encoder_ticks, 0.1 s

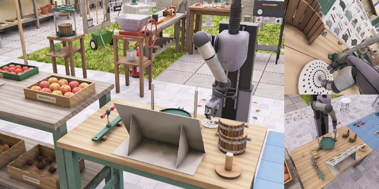R joints 113 -5 35 124 61 66 -14, 368 -19 46, 0 0 -100, 87 -50 0, 26, tips 12 20 104, 20 59 105, 5 58 105, -9 34 55. Torso joints 777. Base. Camera 2063 375 938, -82 -40 -40, -43 90 -2
3334,1986,2447,3456,2743,2796,1888,26,12,20,104,20,59,105,5,58,105,-9,34,55,777,0,0,2048

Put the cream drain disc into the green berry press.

3287,1966,2422,3423,2714,2797,1911,26,12,20,104,20,58,105,5,58,105,-9,34,55,777,0,0,2048
